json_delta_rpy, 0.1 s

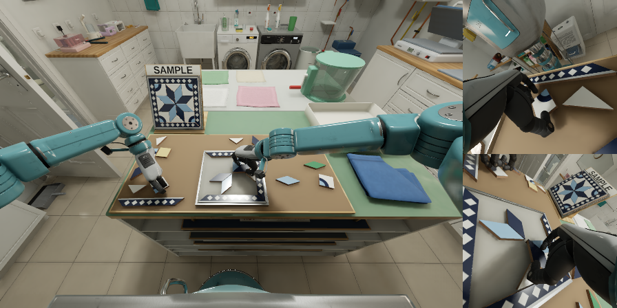R 490 -46 32, -1 1 -100, 71 71 0, 17, tips 17 25 107, 17 69 107, 6 44 63. L 428 257 22, 0 0 -100, 76 65 0, 30, tips 16 -16 107, 16 -78 107, 6 -43 74. Base. Head 0 49. Camera 147 0 510, 66 0 -75, 0 -100 0

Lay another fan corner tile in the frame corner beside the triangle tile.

{"right": {"position": {"x": 0.3, "y": 0.0, "z": -1.6}, "grip": 0.01}, "left": {"position": {"x": -0.2, "y": 0.2, "z": -1.5}}}
